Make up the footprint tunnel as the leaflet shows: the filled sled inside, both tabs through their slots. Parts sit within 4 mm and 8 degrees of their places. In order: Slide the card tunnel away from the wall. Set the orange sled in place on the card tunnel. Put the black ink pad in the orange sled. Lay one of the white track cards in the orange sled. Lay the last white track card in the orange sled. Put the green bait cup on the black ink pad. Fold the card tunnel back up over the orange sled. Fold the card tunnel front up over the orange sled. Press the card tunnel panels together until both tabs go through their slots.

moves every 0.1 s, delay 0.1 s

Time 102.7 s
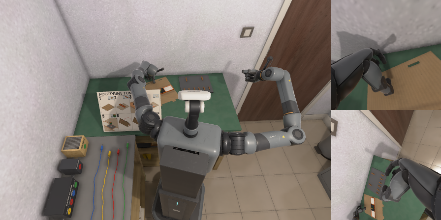C552 R615711494421514560538587530016t517523607i526569609m506544575r487540566e652714374 L464792558508600499555495417030t517485608i527422609m506457575r487460567e452706459

R452490532487515560500e493516523
R456492532481516562500e492513523
R461498532474516562500e490513525
R465506533469515561500e488513526
R467516533464514560500e487512525
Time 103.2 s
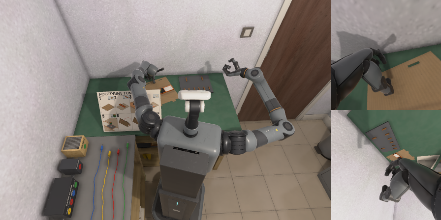C552 R594708513461468586436577500016t517523607i526569609m506544575r487540566e647721388 L464792558508600499555494417030t517485608i527422609m506457575r487460567e452706459

R468526531460514558500e486510525
R467536528457514555500e484509526
R464543525456515552500e483507525
R456545522455515550500
R443542518455515546500
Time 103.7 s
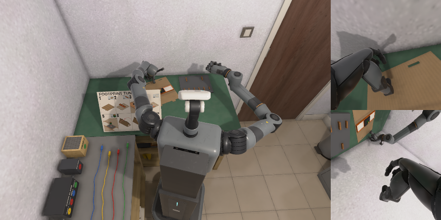C552 R575729529498524597402479503016t517523607i526569609m506544575r487540566e638726403 L464792558508600499555495417030t517485608i527422609m506457575r487460567e452706459

R432538513456515540500
R428537505458515534500
R431539495460515527500
R437541487462516520500e465488528
R445541481464516514500e466485524
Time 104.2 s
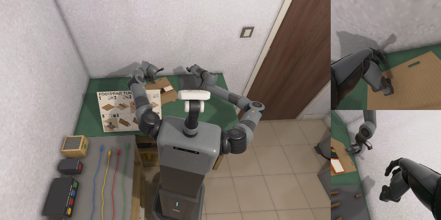C552 R539752530488582557437449559016t517523607i526569609m506544575r487540566e620721422 L464793558508600499555494417030t517485608i527422609m506457575r487460567e452706459

R455539478468516509500e468486520
R464536476473516505500e471487516
R472532476478515502500e475488512
R480526478482513500500e477490510
R486522481486511499500e482490507
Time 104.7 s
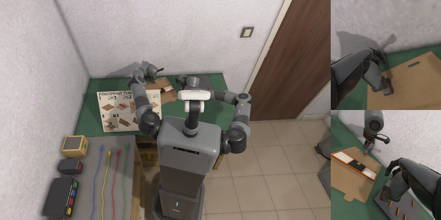C552 R520772517488598516464480591016t517523607i526569609m506544575r487540566e606715431 L464792558508600499555494417030t517485608i527422609m506457575r487460567e452706459

R490516485490508499500e485491506
R494512489493506499500e489495504
R497505495496503499500e495497501
R499502497498501499500
hold
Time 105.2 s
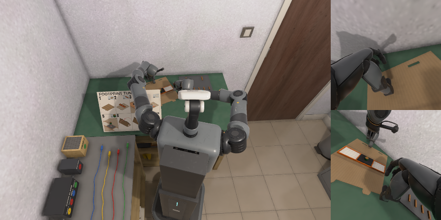C552 R517778512490599506474492596016t517523607i526569609m506544575r487540566e601713433 L464793558508600499555494417030t517485608i527422609m506457575r487460567e452706459

hold
hold
R495505499t500497500i500503500
R488510497t500491501i501509500
R480516494
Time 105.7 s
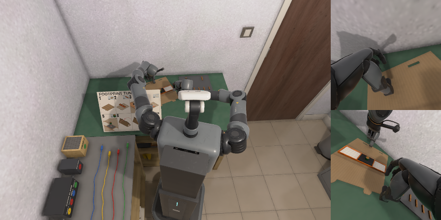C552 R514779511490599506473492596022t517520607i526573609m506544575r487540566e599714433 L464792558508600499555494417030t517485608i527422609m506457575r487460567e452706459

R475521492
R474523491
R476522491
R482518493
R488512495
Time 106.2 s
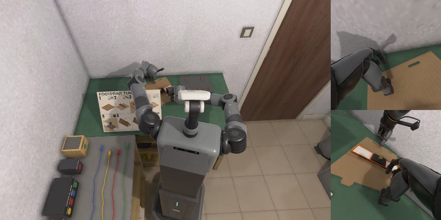C552 R501791508490599506473492596030t517514608i527578609m506544575r487540566e588723434 L464792558508600499555494417030t517485608i527422609m506457575r487460567e452706459

R494506497
hold
R501500500
Re501497500
R500500500
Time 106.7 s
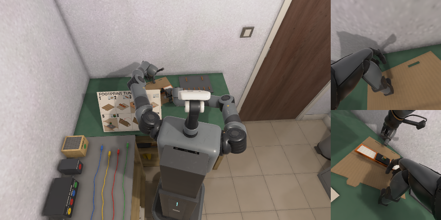C552 R500792507490599506473492596030t517514608i527578609m506544575r487540566e587723434 L464792558508600499555494417030t517485608i527422609m506457575r487460567e452706459

hold
L500501500
R500504499 L501505499
R500508499501499500500 L502509498500500501500
R500509500 L502510497
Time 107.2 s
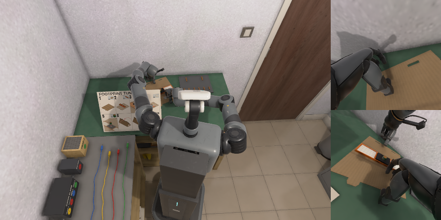C552 R500794507490599506473491596030t517514608i527578609m506544575r487540566e587724434 L464795557507600499555495417030t517485608i527422609m506457575r487460567e452707459

R500507500 L501508498
R500506499 L500506499
R500505499 L500504499
hold
hold
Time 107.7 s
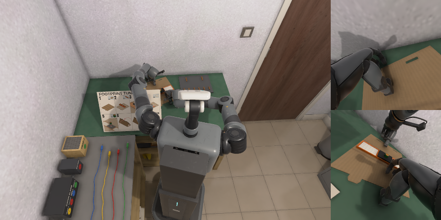C552 R500797507490599507472491596030t517514608i527578609m506544575r487540566e586726433 L464798557507600499555495417030t517485608i527422609m506457575r487460567e453708460

L500500500
hold
hold
R500501500 L500501500
R500502500 L500502500
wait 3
L500501500
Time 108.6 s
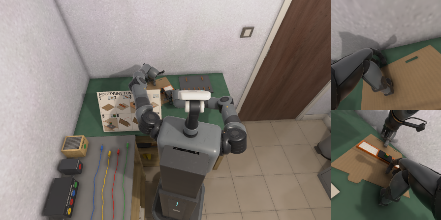C552 R500797507490599506472491596030t517515608i527578609m506544575r487540566e586726433 L464798557507600499555495417030t517485608i527422609m506457575r487460567e453709460

L500502500
hold
hold
R500502501 L501501499
R499502502 L501502498
R499502503t501500500 L501502497
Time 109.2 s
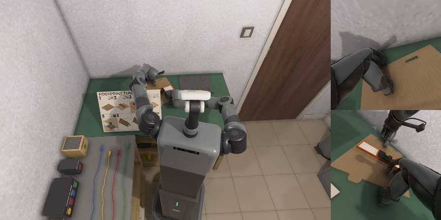C552 R500797507490599506472491596030t517514608i527578609m506544575r487540566e585727433 L465799556507600499555495417030t517485608i527422609m506457575r487460567e453709460

R498502504 L502502497500500500500
R498502504 L502502497
R498502504 L503502496
R498502504 L502502496
R498502503 L502502497
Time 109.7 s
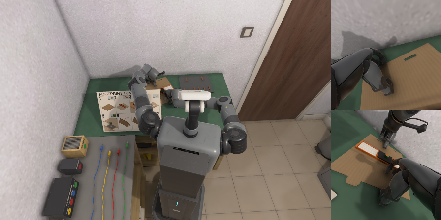C552 R499797508490599506472491596030t518514608i527578609m506544575r487540566e584727434 L465799555507600499555496417030t518485608i527421609m506457575r487460567e452707459

R499502503t500501500 L501502498
Li500504500
R499500503t500502499 L500500500
R499498502 L501498499499500499500i500505499
R499496502t500503499 L501496499i500506499
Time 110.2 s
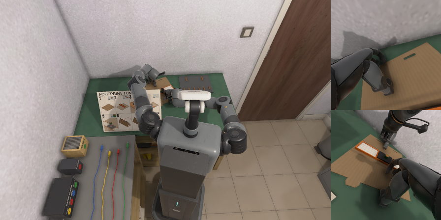C552 R499797509490599506472491596031t517513608i527578609m506544575r487540566e584726434 L465798554507600499555495417031t517485608i527418610m506457575r487460567e452706459

R499494501 L502493499i500507498
R499492501 L503492498i500508498
R499492502e498494502 L503492498i499509498
R500494502e499494502
Rt502503498 L502499498i499510498
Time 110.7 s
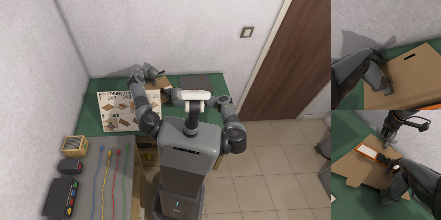C552 R499795509490599506472491596030t516514609i527578609m506544575r487540566e584724434 L465795554508600499556495417031t517485608i527419610m506457575r487460567e451703459

Li499510497
hold
R498498502 L503499498i499511497
R497492504 L504493495i499511497
R496486506t502503498 L506485492
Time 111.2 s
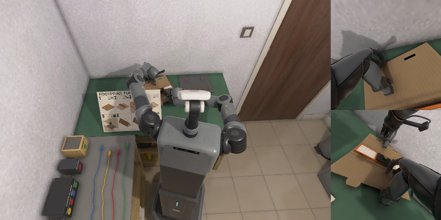C552 R499794509490599506472491596030t517514608i527578609m506544575r487540566e584724434 L465794554508600499556495417031t517485608i527419610m506457575r487460567e450702458

R495482509500501501500 L508482489i499512496
R494481511 L510481486i499514496
R493482513 L511483484i499515496e494477493
R492485515t503504497 L511487483i499516496
R491489516 L511492483i499516497
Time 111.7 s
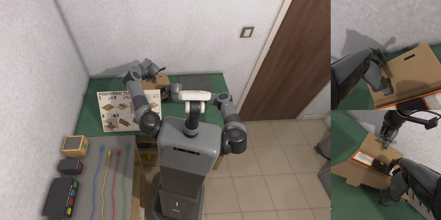C552 R497784513490599506472491596030t517514608i527578609m506544575r487540566e581719435 L468781549507600501556497417031t517485608i527419608m506457575r487460567e446690455

R491493516t503504498 L511496483i499515498e489493492
R492497514 L509501486
R494502511 L507506491
R497506505500500500500t502500499 L503510498i500503503
R500510500t502499500 L500514504i500500505
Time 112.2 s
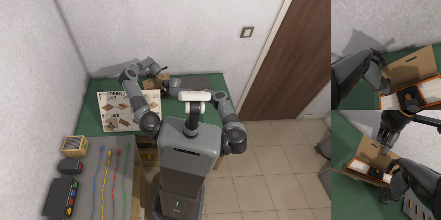C552 R495779518490599506472491596026t518518606i527578609m506544575r487540566e576717435 L471775542507600501556497417024t517485608i526433603m506457575r487460567e442687452

R502514496t501498500 L497519510i500496506
R503517493t501497500 L495524512i501494507
R502518493t501497500e507504500 L496527512i501493508
R502517494 L497528510i500496506
R501515496t502499500 L498525508
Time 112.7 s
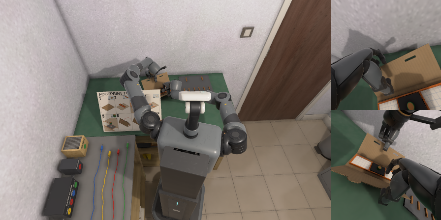C552 R497784513490599506472492596030t517514608i527578609m506544575r487540566e582719435 L468781548507600500556496417032t517485608i527417611m506457575r487460567e445693455

R501513496 L499518506i499508500
R501509496t502501499 L500512505i499511499
R501505496t502502499 L500507504i499512498
R501501497 L500503504i499512497
R502499496 L500501503i499511496
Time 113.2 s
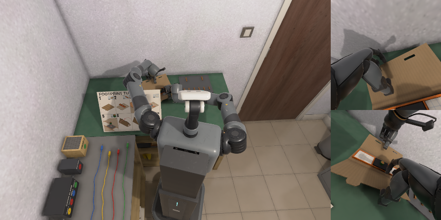C552 R498788511490599506472492596030t518514608i527578609m506544575r487540566e584721435 L466787552508600499556495417031t517485608i527419612m506457575r487460567e447698457

R502498496 L500500502i500508496
R502498497t500501499 L499499502
L499499502
Rt499499500 Li500497501
Li501495501
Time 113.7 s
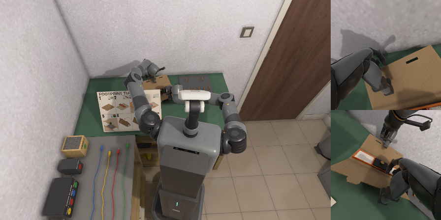C552 R499787509490599506472491596028t519516607i527578609m506544575r487540566e586720435 L466787554508600499555495417027t517485608i526428608m506457575r487460567e448699457

Rt499499500 Li501495501
Rt499497503i500502503 Lt500501501i501496502
R501497498504501503500t499492510i500508511 L501500500499501498500t500507508i501492509
R503495496508502507500t499489514i501513515 L501501500498501496500t500510513i501488515
R504497494512503510500t500485511i501512511 L500501500497501494500t499510512
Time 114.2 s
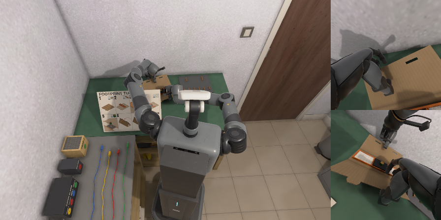C552 R499786509487599510474487596038t517510615i527585617m506544575r487540566e590722434 L466787554510599497555492417036t517489614i527417616m506457575r487460567e447700457

R504500494515503513500t500485506i501512505 L501501501496501492500i500496506
R504502495517503515500t500486501i501510501 L501501501496501491500t500503503
R503503496518503515500i501509499e516543480 L501500500495502490500
R502499499518503515500t500495498e509540479 L501497498495502490500
R500495502516503514500t500497499 L502495495496501492500
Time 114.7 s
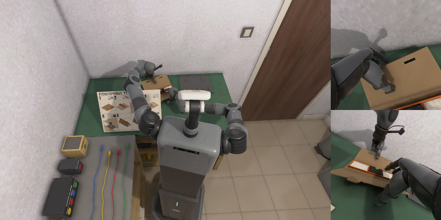C552 R500786507466585540486454588067t517489623i529603624m506544575r487540566e599742425 L467787553525596488550477417048t517498624i527410625m506457575r487460567e445706456

R500495502513502512500 L503495494497501494500
R500495503510501508500 L503494494498501496500
R499490508505501504500 L504491491499500498500
R496485511 L506486489
R495484511501500501500 L506485489
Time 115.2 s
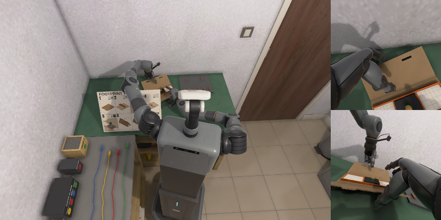C552 R499781511456571555497438578071t517487622i529605624m506544575r487540566e598749421 L469783549532593484547469417048t517498624i528410625m506457575r487460567e440702454

R495486510e494491508 L505487489
R496488511 L505488489
R495489512 L506489489
R494490513t501502501 L506490488
R494490513 L507491487
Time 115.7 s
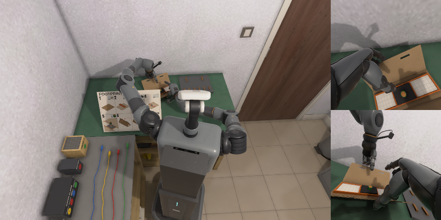C552 R497774517456571555497437578072t516485621i529605624m506544575r487540566e594745425 L472776543532593484547469417049t517498624i528409625m506457575r487460567e436696450

R495491513 L506492487
R494492513t501503501 L507493487i500502500
R494494513t501503501 L506495488
R494496511t501504501 L505496490i500503500
R495497510 L505497491
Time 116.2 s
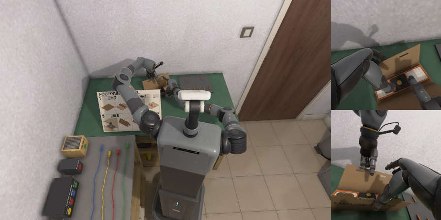C552 R494770524456571555497437578072t517486621i529605624m506544575r487540566e588742427 L475772537532593484547469417049t517498624i528409625m506457575r487460567e432691447

R495498510 L504498493
R495499511 L503499494i500503500
R494500510 L503499495
R494501510t500503501 L503499495
R494501510 L503499495
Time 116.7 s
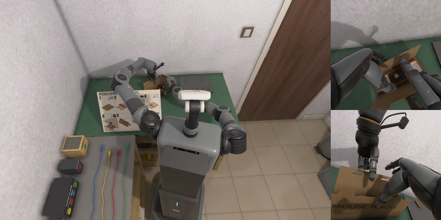C552 R491769530456571555497437578070t517487621i529605624m506544575r487540566e581741428 L477771533532593484547469417048t517498624i528410625m506457575r487460567e431690446

R496502510 L503499495i500502501
R496503509t501502500e486496501 L503499495
R495503508t500500499e486494502 L503499495
R496503508t500499499e487495501 L503500494i500503500
R496504506t500496499e488496501 L503501493
